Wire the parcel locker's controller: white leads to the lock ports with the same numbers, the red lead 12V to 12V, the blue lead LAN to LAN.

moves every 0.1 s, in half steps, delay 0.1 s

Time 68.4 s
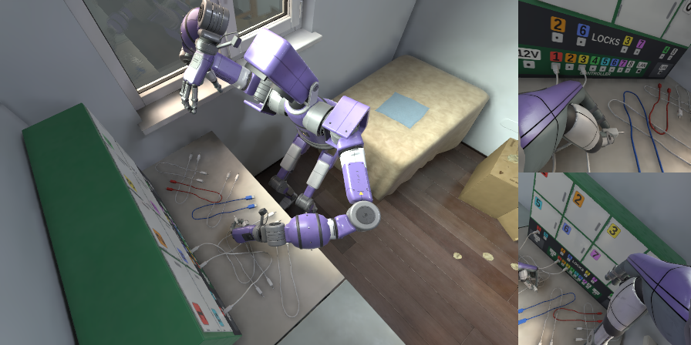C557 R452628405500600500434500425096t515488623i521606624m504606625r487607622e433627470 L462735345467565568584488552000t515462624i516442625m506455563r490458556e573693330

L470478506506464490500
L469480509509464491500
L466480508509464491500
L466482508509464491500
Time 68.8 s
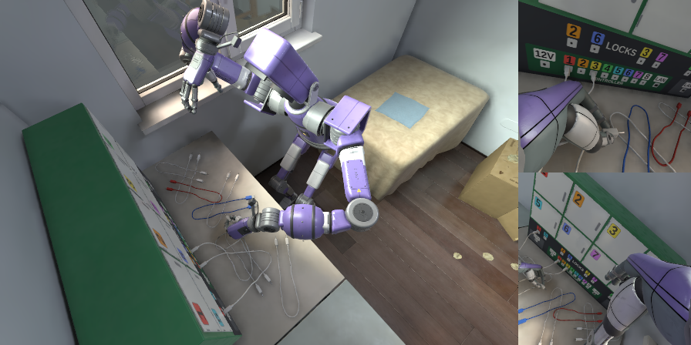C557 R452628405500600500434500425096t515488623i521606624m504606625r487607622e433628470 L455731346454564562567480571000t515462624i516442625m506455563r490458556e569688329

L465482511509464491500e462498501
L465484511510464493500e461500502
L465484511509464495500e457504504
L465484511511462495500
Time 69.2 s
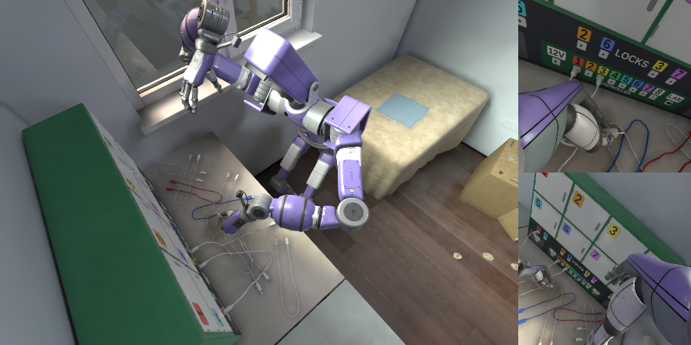C557 R452629405500600500434500425096t515488623i521606624m504606625r487607622e433628470 L447727348443563553546472584000t515462624i516442625m506455563r490458556e560688329

L466482513511462495500
L468484512511464495500
L466484513512464496500
L466486513512464496500
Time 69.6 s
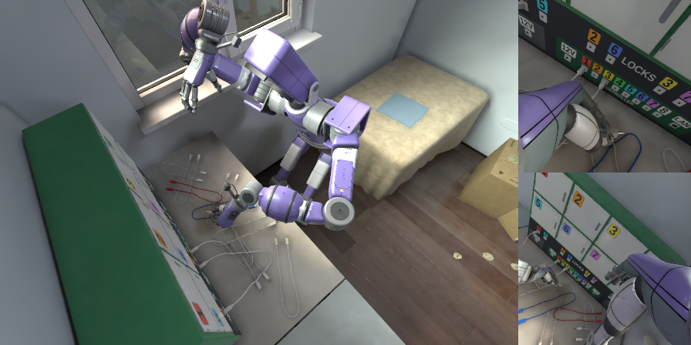C557 R452628405500600500434500425096t515488623i521606624m504606625r487607622e433628470 L439723350432561541521463591000t515462624i516442625m506455563r490458556e549689331

L466486513513466498500e444496517
L464486514511466499500e440490519
L466486513511464499500
L464486514513464498500
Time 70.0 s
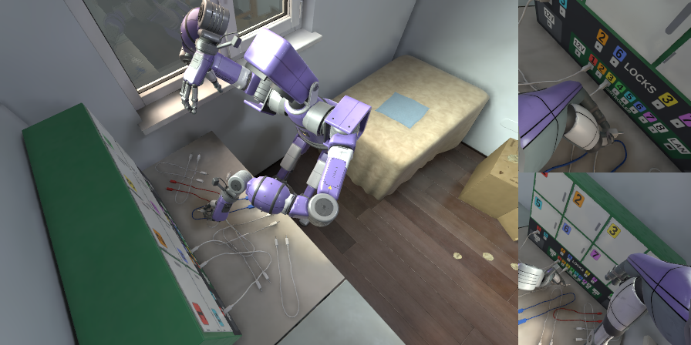C557 R452629405500600500434500425096t515488623i521606624m504606625r487607622e433627470 L433721352425559529501456590000t515462624i516442625m506455563r490458556e540688334

L462484513512464501500
L463488512513464503500e442510536
L463492512513464503500e443522542
L462498506511466504500
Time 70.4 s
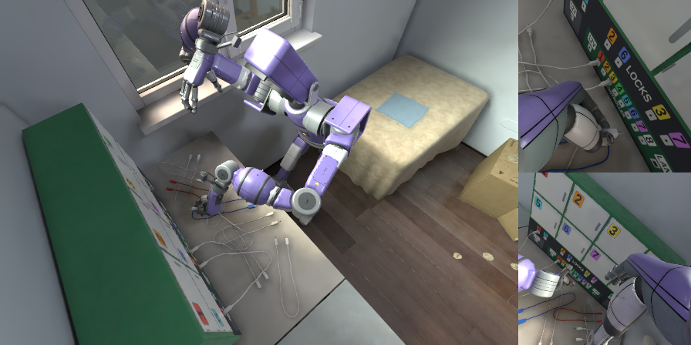C557 R452628405500600500434500425096t515488623i521606624m504606625r487607622e433627470 L424718354418556512475447581000t515462624i516442625m506455563r490458556e524690343

L462502501511466504500
L462504492512464505500
L465506489510466506500e456526549
L468510485507468505500e458538555
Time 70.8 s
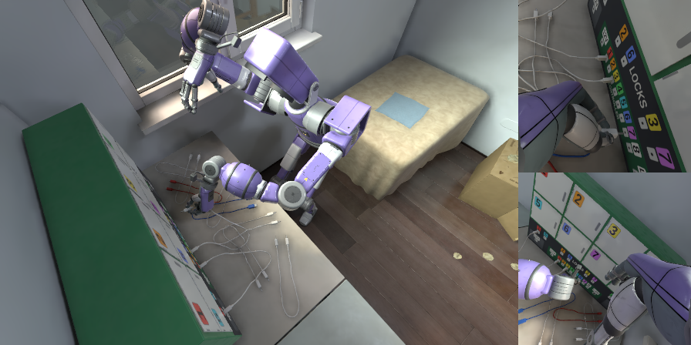C557 R452628405500600500434500425096t515488623i521606624m504606625r487607622e433627470 L417718353416554497460440570000t514462624i516442625m506455563r490458556e517691349

L472512485506474504500e465534551
L474510484505482504500e473516539
L479508486504488503500e481504528
L488504490
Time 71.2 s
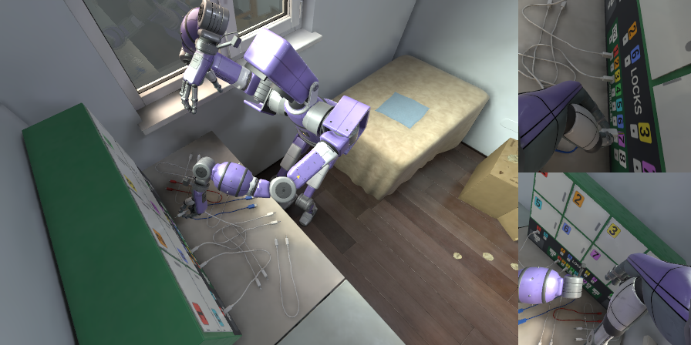C557 R452628405500600500434500425096t515488623i521606624m504606625r487607622e433628470 L411720349416552486451436559000t514462624i516442625m506455563r490458556e509697360

hold
L499500498498498501500
L500500500
hold
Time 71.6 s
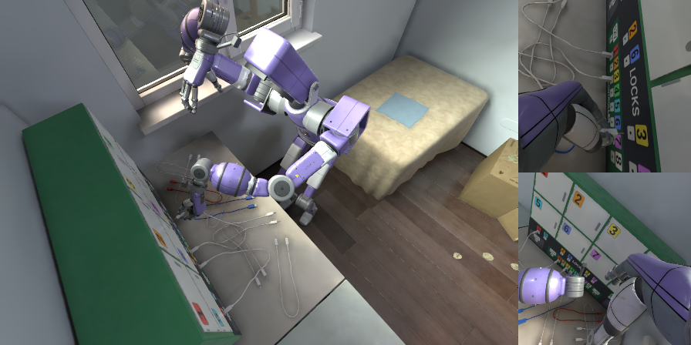C557 R452628405500600500434500425096t515488623i521606624m504606625r487607622e433627470 L410721348416552484450436558000t514462624i516442625m506455563r490458556e508697362

hold
L497498499503500501500
L494496496505498502500
L494494496507496501500
L494496496
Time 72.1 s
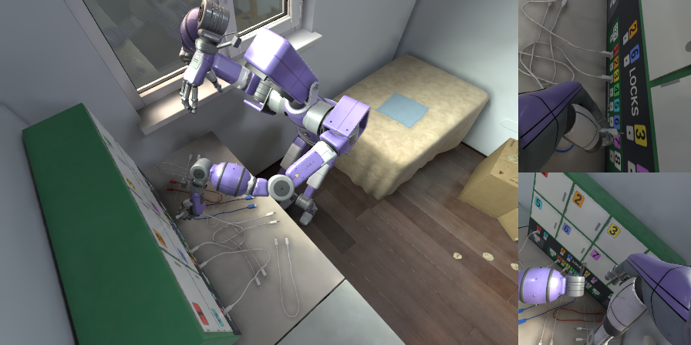C557 R452628405500600500434500425096t515488623i521606624m504606625r487607622e433627470 L409720348416551484450435557000t514462624i516442625m506455563r490458556e507697362

L494498496503498501500
L494500496
L495502496
L495502496
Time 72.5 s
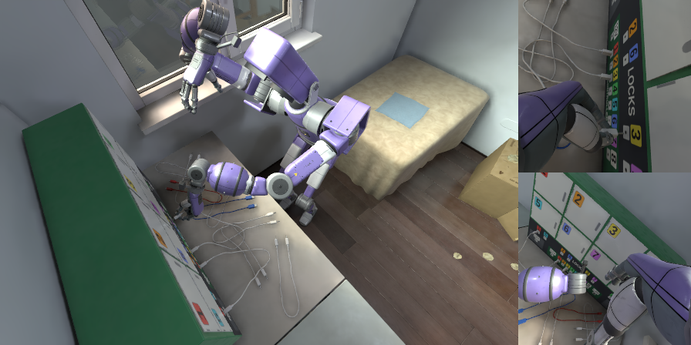C557 R452628405500600500434500425096t515488623i521606624m504606625r487607622e433627470 L408720347416551484449433554000t514462624i516442625m506455563r490458556e506695363

L495502498e497492499
L495502498e497490499
L495502496e497490499
L495500496
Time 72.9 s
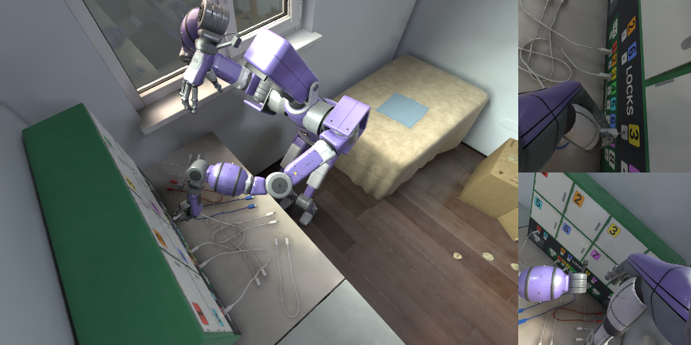C557 R452628405500600500434500425096t515488623i521606624m504606625r487607622e433627470 L407720346416551484449433554000t514462624i516442625m506455563r490458556e506694363

hold
hold
L495500498
L492498497
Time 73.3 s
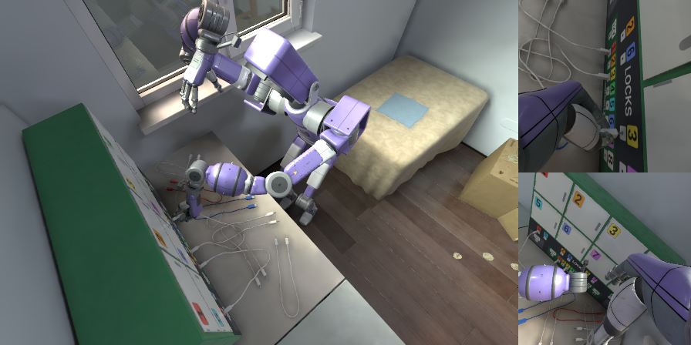C557 R452628405500600500434500425096t515488623i521606624m504606625r487607622e433627470 L407720346416551484449433554000t514462624i516441625m506455563r490458556e505693363

L491498496e492486502
L489498496e494484501
L488498495e493484504
L489498496e492488506
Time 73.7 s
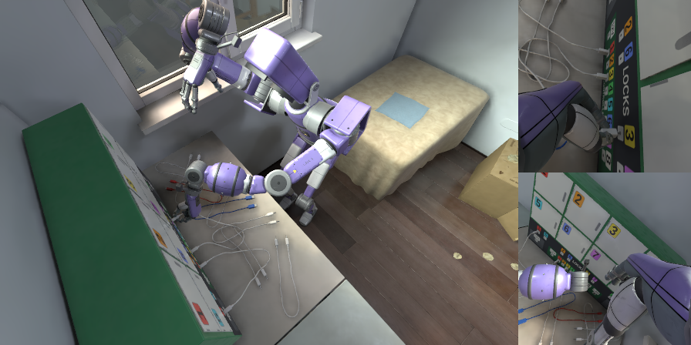C557 R452628405500600500434500425096t515488623i521606624m504606625r487607622e433628470 L406720345416552484449433554000t514462624i516441625m506455563r490458556e505691363

L488498495e492488506
L487498496e489486505
L484498495e488486508
L484498495e490484507
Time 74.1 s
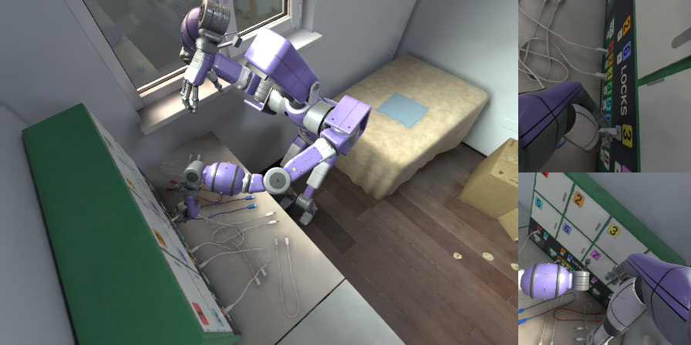C557 R452628405500600500434500425096t515488623i521606624m504606625r487607622e433628470 L405720345416552484448433554000t513461623i516441625m506455563r490458556e504689364

L485498497e493490508
hold
hold
hold
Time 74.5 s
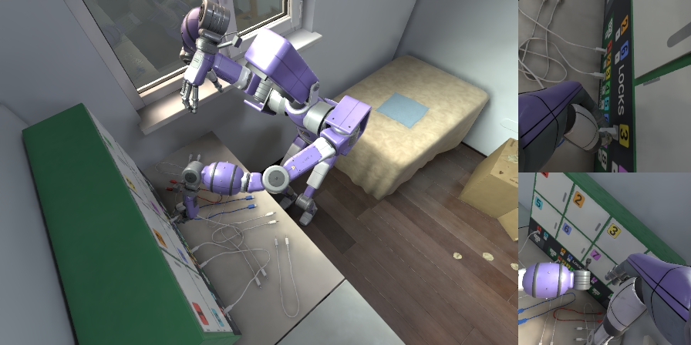C557 R452628405500600500434500425096t515488623i521606624m504606625r487607622e433628470 L404720344416552484448433553000t513460623i516440626m506455563r490458556e503688364

L495502498t506473487i506530485m500500501
L499502498t504488495i503517493m500500502r500501504
L499502498t502505500i500500499m500500506r500500507e502510499
L497502499t502511501i500494500m500501506r500501507
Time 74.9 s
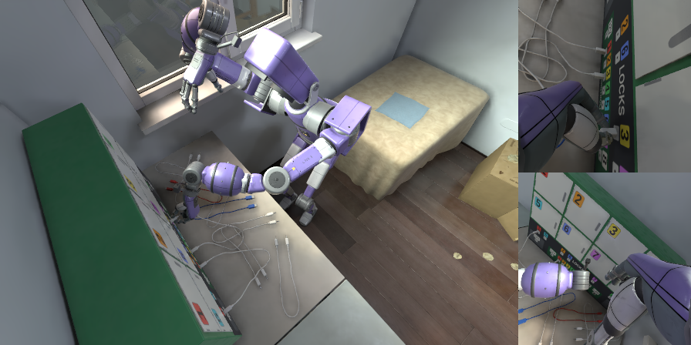C557 R452628405500600500434500425096t515488623i521606624m504606625r487607622e433628470 L404720344416552484449433554000t513462623i516440625m506455564r490458558e504688363

Lt502511501i500493500m500501505r500501506
Li499494500m500500503r500501504
Lt500503500i499498500m500500502
Lm500500502
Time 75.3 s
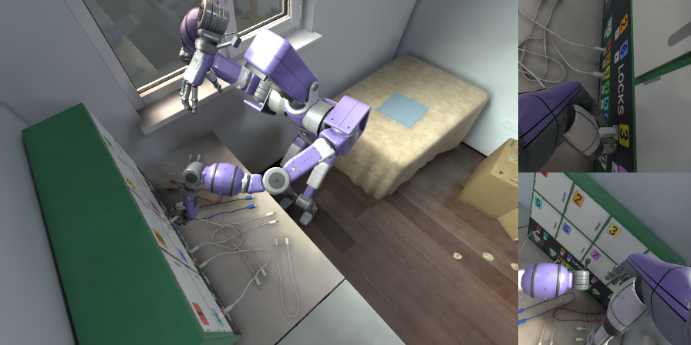C557 R452628405500600500434500425096t515488623i521606624m504606625r487607622e433628470 L404720344416551484449433554013t515473624i515433625m506456571r490460566e504689364

Li500501500m500500502
Lm500500502
L503500501m500500502r500501501
L513492503m500500502
L526484503499502498500r500501500
L543472505495508494500m500500501r500500499
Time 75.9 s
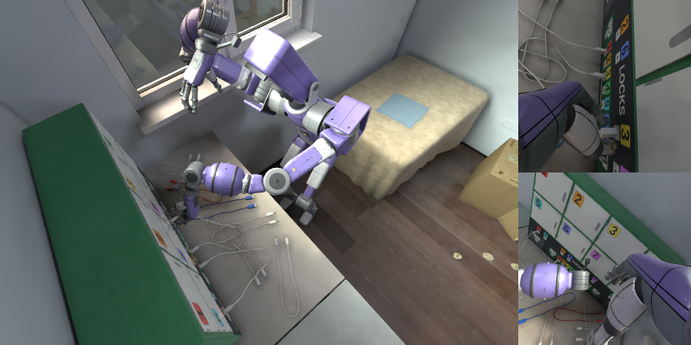C557 R452628405500600500434500425096t515488623i521606624m504606625r487607622e433628470 L405719345416551484449433554013t515473624i515433625m506456573r490460567e505690363

L556462509490514489500
L570454514487522484500e543484444
L576448513485526483500e548478444
L582444508482528482500e552470444
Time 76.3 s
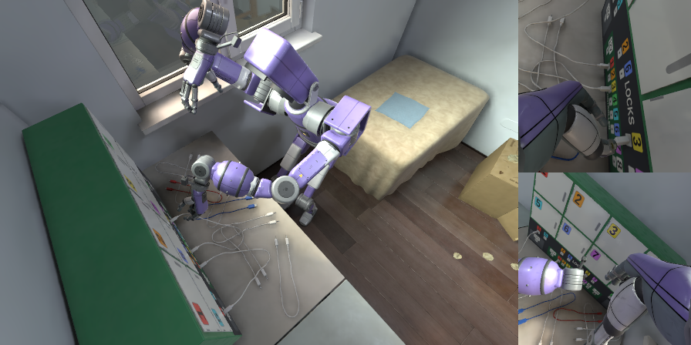C557 R452628405500600500434500425096t515488623i521606624m504606625r487607622e433628470 L416712347418556489450440563013t515473624i515433625m506456574r490460566e512689353

L582448499480528483500e556464447
L585452486479528481500e562458446
L582456476478528482500
L584456466478530484500
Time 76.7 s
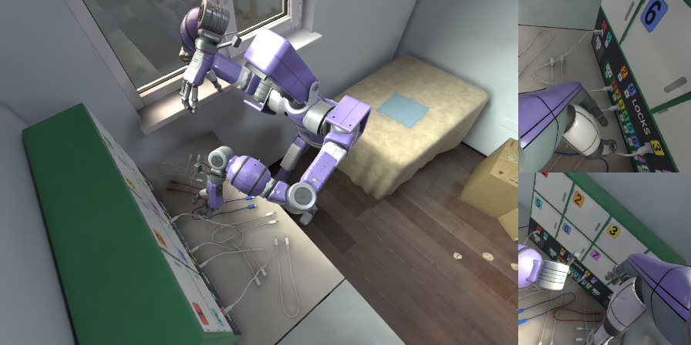C557 R452628405500600500434500425096t515488623i521606624m504606625r487607622e433628470 L434702347424565496458456579013t515473624i515433625m506456574r490460566e524682342

L584458462477530485500
L584460457478528487500
L580464459476528488500e591474467
L580464459477528489500e595474474
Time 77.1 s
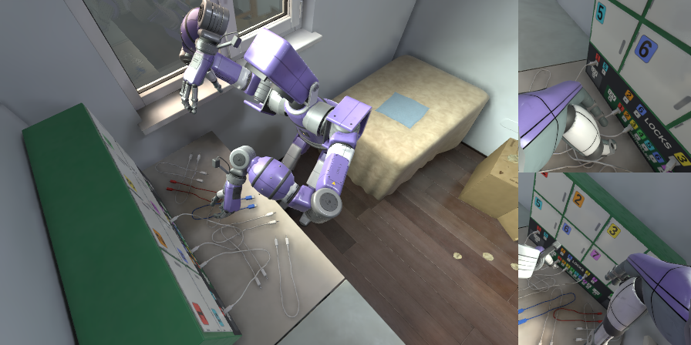C557 R452628405500600500434500425096t515488623i521606624m504606625r487607622e433628470 L452693339431572499473475593013t515473624i515433625m506456574r490460566e542677332

L582462458475528490500e602478480
L582462458476528492500e610480487
L580464459476526492500
L582462458475528495500
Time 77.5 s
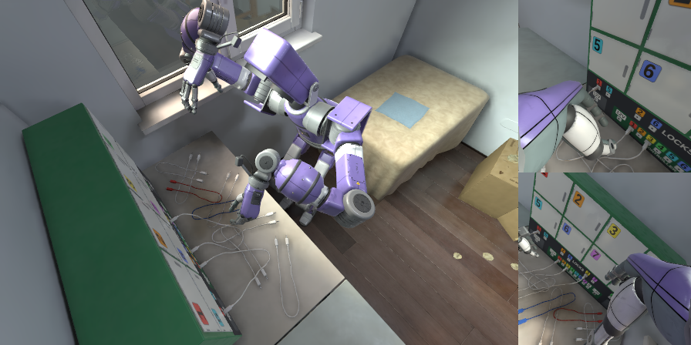C557 R452628405500600500434500425096t515488623i521606624m504606625r487607622e433628470 L470686331436577500491493599013t515473624i515433625m506456574r490460566e563673328

L580466459475528495500
L573468463478524496500
L562472468481520498500
L546480476486514498500
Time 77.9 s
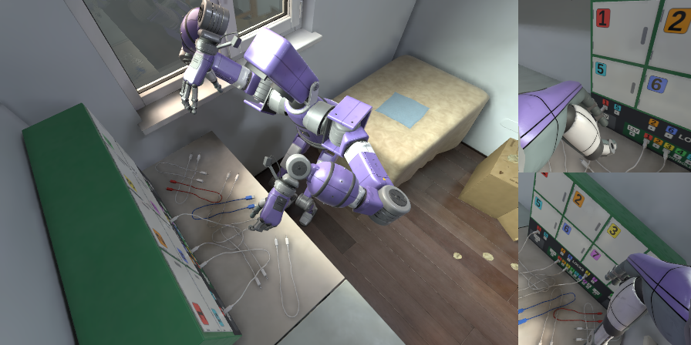C557 R452628405500600500434500425096t515488623i521606624m504606625r487607622e433627470 L488678321439579497512513598013t515473624i515433625m506456574r490460566e591672331

L534486483491510500500
L516492492
L505498497
hold
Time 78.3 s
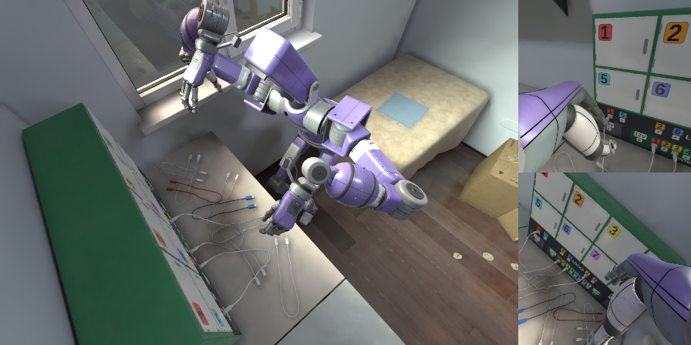C557 R452628405500600500434500425096t515488623i521606624m504606625r487607622e433627470 L494675319438579497519519596013t515473624i515433625m506456574r490460566e598672334

hold
hold
B500502500
B500506501
B501511502
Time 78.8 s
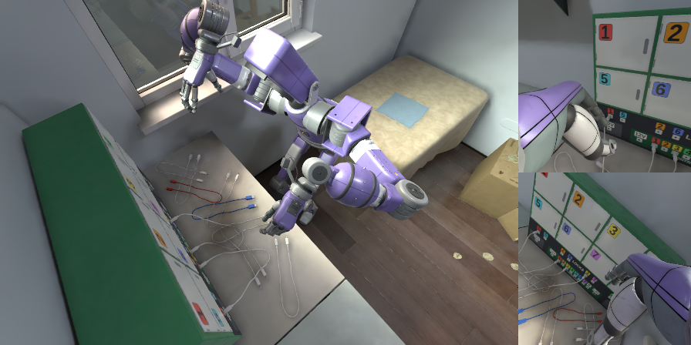C557 R452628404500600500434500425096t515488623i521606624m504606625r487607622e433627469 L495675318439579496518519597013t515473624i515433625m506456574r490460566e598672333

B501515503
B501518503
B501522504
B502525505
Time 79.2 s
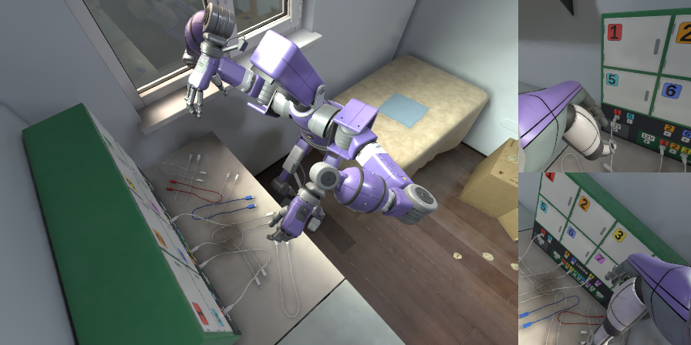C557 R458628398500600500435500424096t515488623i521606624m504606625r487607622e439627463 L501675312439579496517519597013t515473624i515433625m506456574r490460566e605672328

B502529505
B502532506
B502534506
B502535506
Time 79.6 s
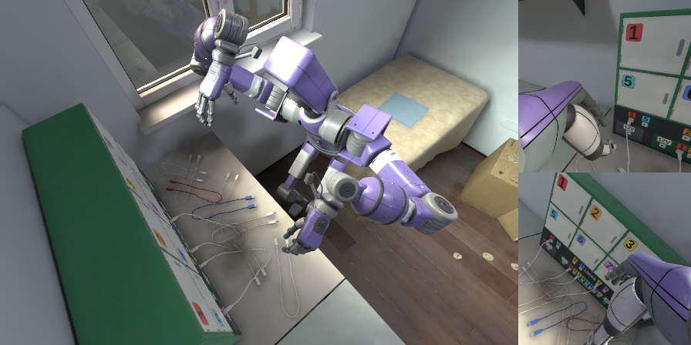C557 R469628387500600500436500423096t515488623i521606624m504606625r487607622e448627452 L513675302439579495516518597013t515473624i515433625m506456574r490460566e617672320

B502536506
B502538507
B503540508
B503540508
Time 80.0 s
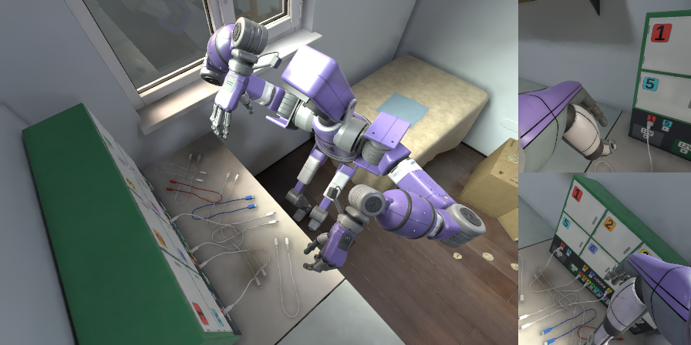C557 R479628376500600500438500422096t515488623i521606624m504606625r487607622e456627442 L526675292439579494514519597013t515473624i515433625m506456574r490460566e627672313

B502539507
B502538507
B502537507
B502535506
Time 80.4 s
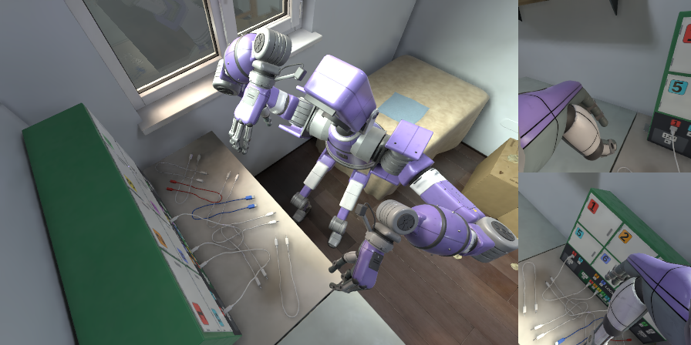C557 R493628363500600500439500421096t515488623i521606624m504606625r487607622e468627428 L541675280439579492512519598013t515473624i515433625m506456574r490460566e642672303

B502533506
B502531505
B502528505
B502525504
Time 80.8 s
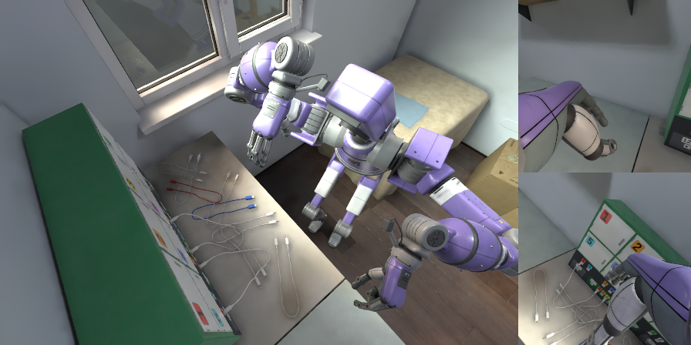C557 R506628352500600500441500419096t515488623i521606624m504606625r487607622e481627415 L555675269439579491510518598013t515473624i515433625m506456574r490460566e657672293

B502520504
L498500501499500498500 B501517503
B500513503
B500509502
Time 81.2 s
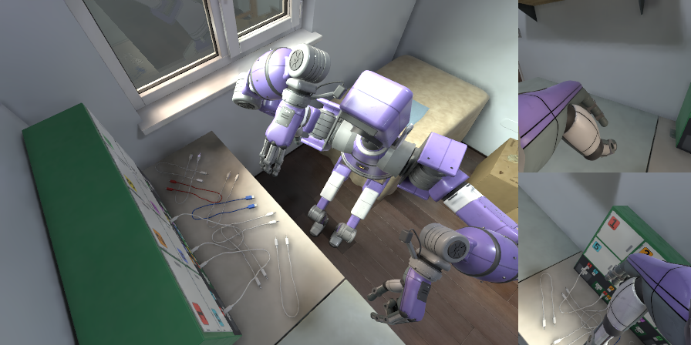C557 R512628346500600500441500419096t515488623i521606624m504606625r487607622e487627409 L562675264440579491509519598013t515473624i515433625m506456574r490460566e664672289

B501504501
hold
hold
hold
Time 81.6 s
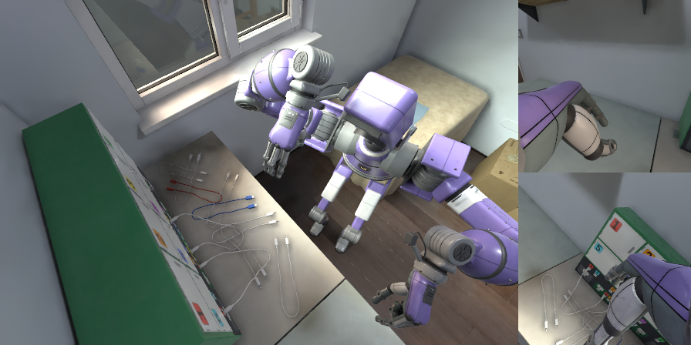C557 R513628345500600500442500419096t515488623i521606624m504606625r487607622e488627408 L563675263440579491509519598013t515473624i515433625m506456574r490460566e665672288

hold
L500500500
hold
hold
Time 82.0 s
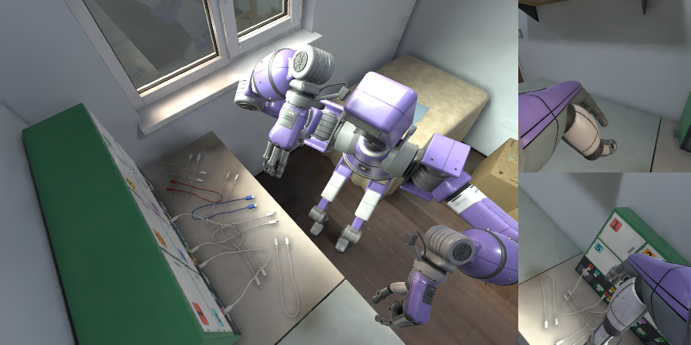C557 R513628345500600500442500419096t515488623i521606624m504606625r487607622e487627408 L563675263440579490509519598013t515473624i515433625m506456574r490460566e665672288

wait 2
Ri499500500m500491500r500498500
Ri497500500m500470494r500475500
Ri495500500m501447474r501445484
Ri495500500m502449453r502441459
Rm502470457r503462446
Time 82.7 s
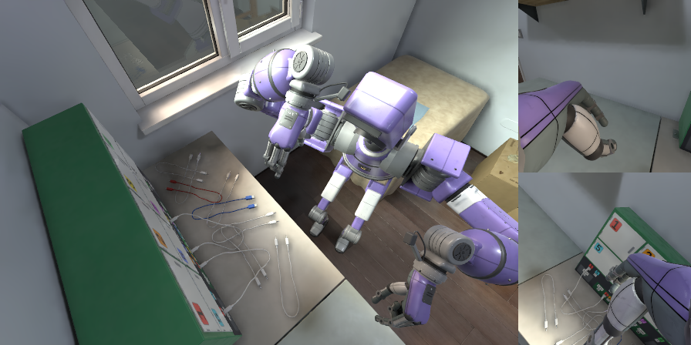C557 R513628345500600500442500419080t515488623i517605624m505562610r488564615e488627408 L563675263440579490509519598013t515473624i515433625m506456574r490460566e665672288

Rr501489464
Rr501499484
Rm500500498r500500495
hold
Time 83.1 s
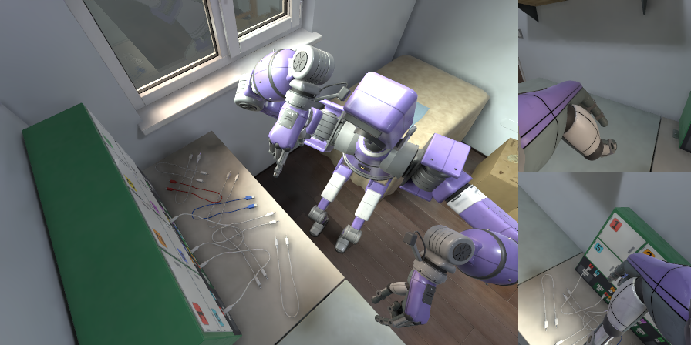C557 R513628345500600500442500419072t515488623i515605624m506543575r490541569e488627408 L563675263440579490509519598013t515473624i515433625m506456574r490460566e665672288

hold
hold
R501502497499500498500
R507506492498500492500
R515510486496500484500
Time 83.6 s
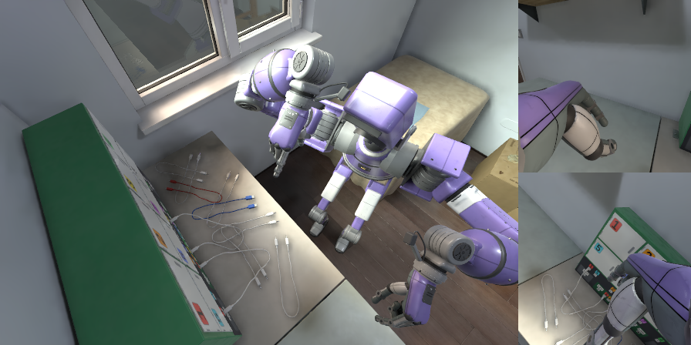C557 R513629345501600500442500419072t515488623i515605624m506544574r490540566e487628408 L563675263440579490509519598013t515473624i515433625m506456574r490460566e665672288

R524514477494500474500
R534520469491500464500
R544522467491500455500
R552520465491502446500
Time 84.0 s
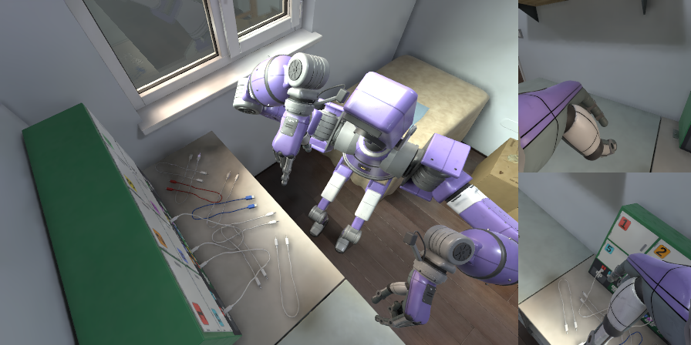C557 R520632339522597495443508419072t515488623i515605624m506544574r490540566e485632405 L563675263440579490509519598013t515473624i515433625m506456574r490460566e665672288

R560516463493506434500
R563508466497510423500e480538492
R569498467504512411500
R567484473510516401500
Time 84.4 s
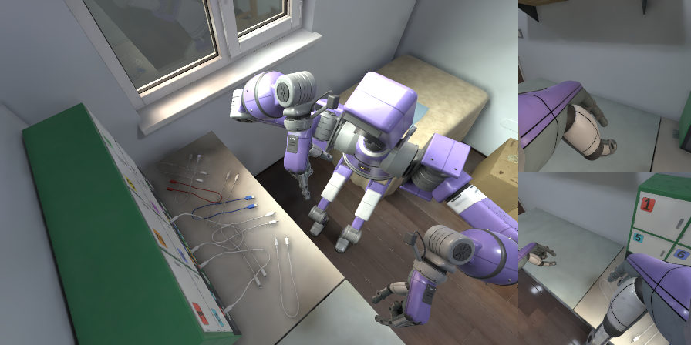C557 R535634332565575489449534421072t515488623i515605624m506544574r490540566e481640403 L563675263440579490509519598013t515473624i515433625m506456574r490460566e665672288

R559470475519520392500
R545456477528522383500
R524446477540522376500
R500436473552520368500
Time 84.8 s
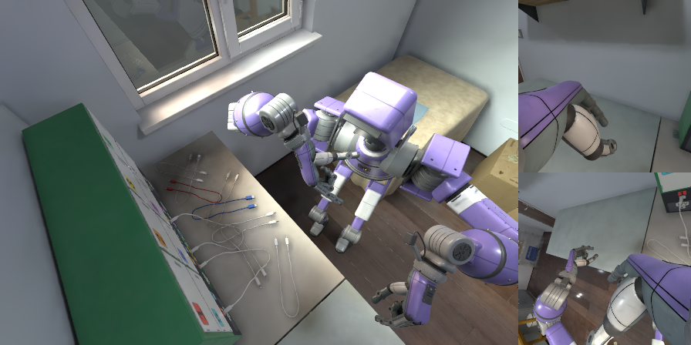C557 R547626327597519485476570433072t515488623i515605624m506544574r490540566e477649401 L563675263440579490509519598013t515473624i515433625m506456574r490460566e665672288

R472438467562516365500e483574497
R442442460570514359500e484578504
R413458452577508355500e488578508
R389478449581502355500e492574511
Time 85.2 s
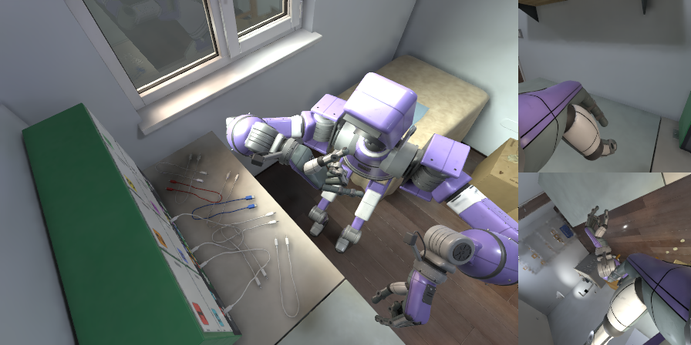C557 R541610319571441462549581468072t515488623i515605624m506544574r490540566e474663401 L563675263440579490509519598013t515473624i515433625m506456574r490460566e665672288

R373508444582496353500e496574513
R361538443582492348500e498572523
R357568445578490348500e502568526
R362598449574488350500e505566527
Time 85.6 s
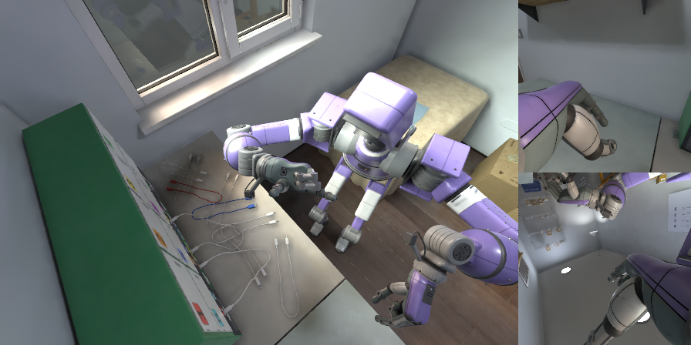C557 R509612305493445416599489499072t515488623i515605624m506544574r490540566e472681406 L563675263440579490509519598013t515473624i515433625m506456574r490460566e665672288

R373622457568490351500
R388638469559494356500
R402656480555498357500
R422658492548504370500e511544530
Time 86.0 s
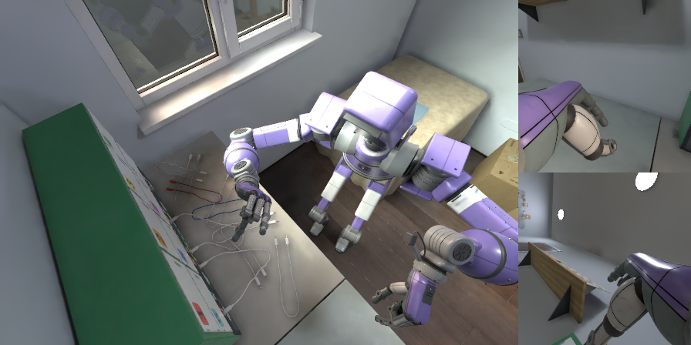C557 R483641296476512404540411478072t515488623i515605624m506544574r490540566e474693413 L563675263440579491509519598013t515473624i515433625m506456574r490460566e665672288

R439664504546508374500e511538535
R456654515540514385500e511532530
R469650523540518392500
R481636530535520406500
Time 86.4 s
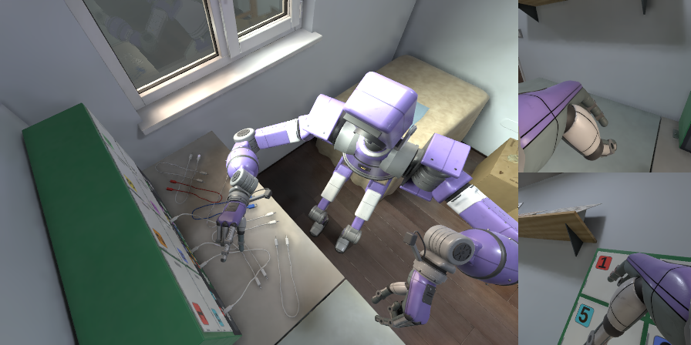C557 R472672297498551414466419452072t515488623i515605624m506544574r490540566e476699418 L563675263440579490509519598013t515473624i515433625m506456574r490460566e665672288

R492622533532520417500
R499608534528520427500
R503586532525520443500
R506570529522516455500
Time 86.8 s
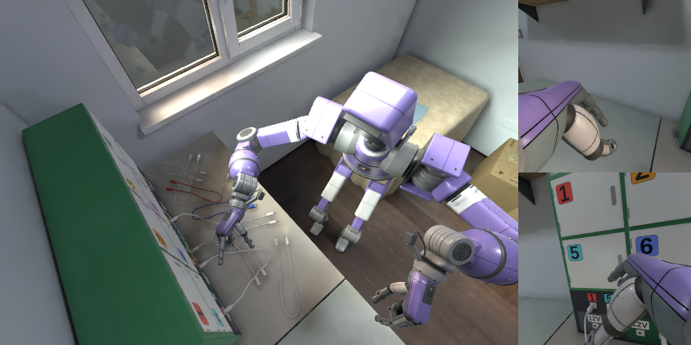C557 R471701305526563427419473448072t515488623i515605624m506544574r490540566e479704424 L563675263440579490509519598013t515473624i515433625m506456574r490460566e665672288

R506556524518514464500
R505538518512510476500
R503520510507504487500
hold
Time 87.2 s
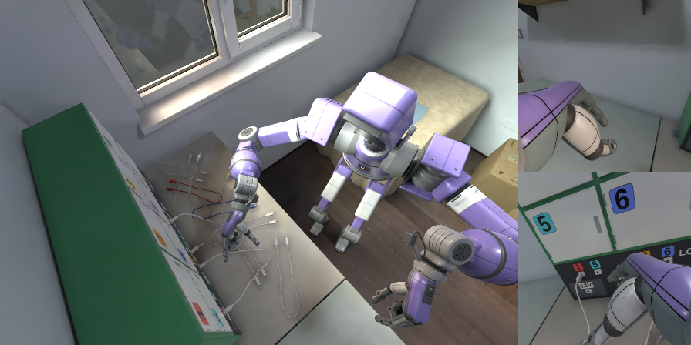C557 R473712310535564431411499454072t515488623i515605624m506544574r490540566e479705426 L563675263440579490509519598013t515473624i515433625m506456574r490460566e665672288

R500502500502500499500
R500500500
hold
hold
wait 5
